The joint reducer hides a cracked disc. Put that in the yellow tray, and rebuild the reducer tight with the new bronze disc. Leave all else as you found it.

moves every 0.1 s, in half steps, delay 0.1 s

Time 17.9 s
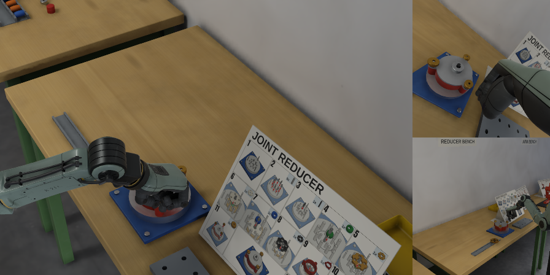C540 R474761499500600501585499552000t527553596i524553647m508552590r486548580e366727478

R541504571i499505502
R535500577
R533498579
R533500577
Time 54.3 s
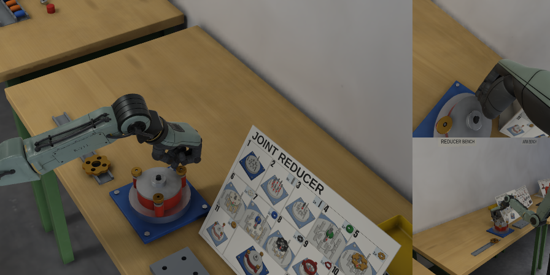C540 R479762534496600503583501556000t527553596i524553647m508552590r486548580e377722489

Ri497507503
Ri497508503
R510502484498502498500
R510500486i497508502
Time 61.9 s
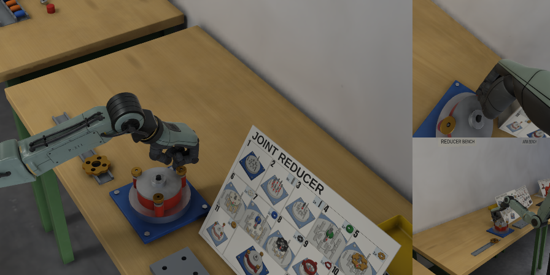C540 R477762534501600501585499553000t527553597i523562650m508552590r486548580e374723490

R538500445
R561500452
R567500470i498498499
R562498486i498502500
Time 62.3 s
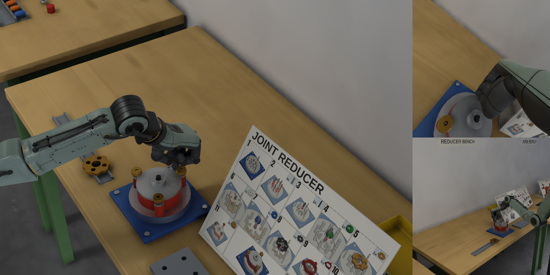C540 R479762534498600502583500555000t527553596i525553647m508552590r486548580e376722489

R536494495i497507503
R506488498i496514507
R484488488i495517508
R475492475i495516506
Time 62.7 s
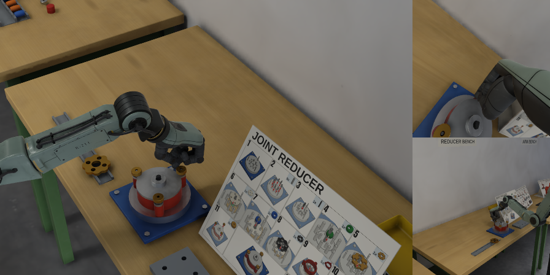C540 R480763535500600500585500552000t527551597i525548645m508552590r486548580e377721491

R489496458i496514504
R509500446i496509502
R540500445i497506501
R561500452i497504500
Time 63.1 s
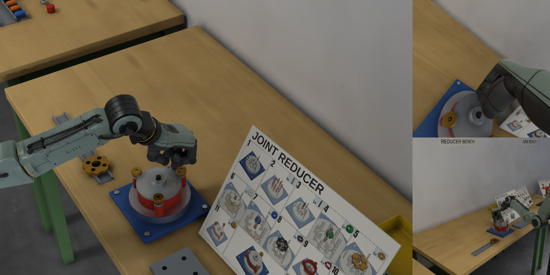C540 R477762533500600502584500554000t527553596i523562650m508552590r486548580e373723489

R569500470i496505501
R563498486i496509502
R540494497i494516505
R512490502
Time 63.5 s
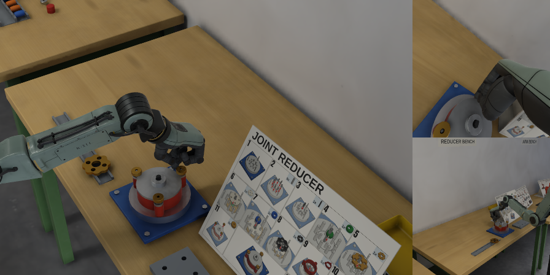C540 R481763535498600500584502554000t527550597i525545644m508552590r486548580e379721491

R492490492i493522507
R479492477
R489496458i494518505
R511500446i495513503
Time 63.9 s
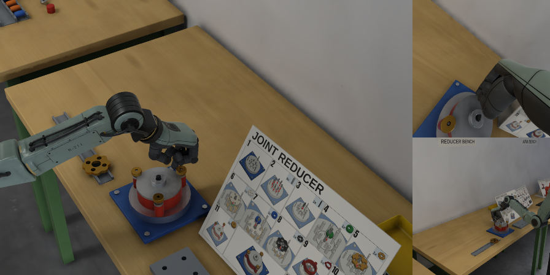C540 R477762534500600501585499553000t527553597i523561650m508552590r486548580e374723490

R541502447i495510502
R567502454i495508501
R573502472i495508501
R565498486i495511503
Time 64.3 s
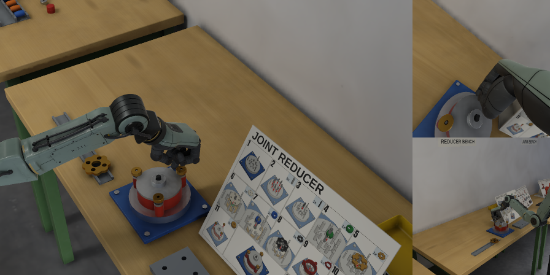C540 R479762534498600502583501555000t527553596i524552646m508552590r486548580e376722489

R538494495i494517506
R510488500i494520509
R486488490
R475492475i494519508
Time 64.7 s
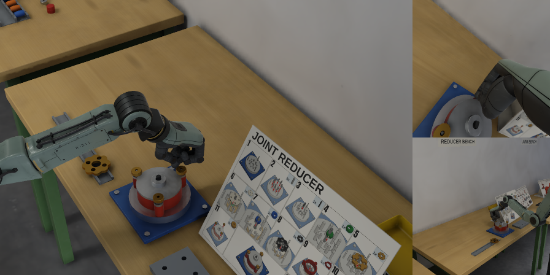C540 R480762535500600500585500552000t527553596i525547644m508552590r486548580e377721491

R487498458
R509502446i496508502
R541502447i496505501
R565504452i496503500
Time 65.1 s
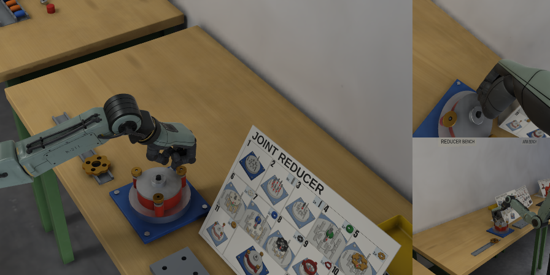C540 R476761533500600502584499555000t527553596i523563650m508552590r486548580e373723489

R569502470i496503500
R561498484i497505502
R534494493i496511505
R506490498
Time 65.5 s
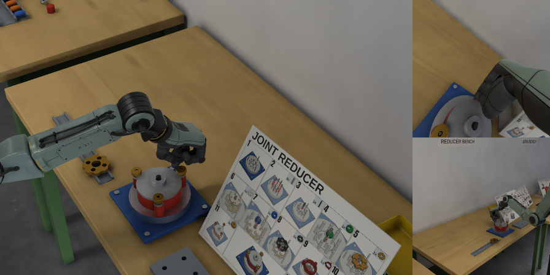C540 R482763536498600500584502553000t527552597i526541641m508552590r486548580e379720491

R486490490i495515507
R475492475i495514506
R487496458i496511504
R509500446i496508501
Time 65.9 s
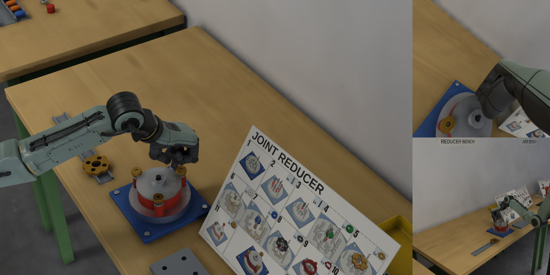C540 R478762534500600500585500552000t527552597i523556648m508552590r486548580e374723490

R539500447
R562500448i497501499
R558498446
R548496442i496507502
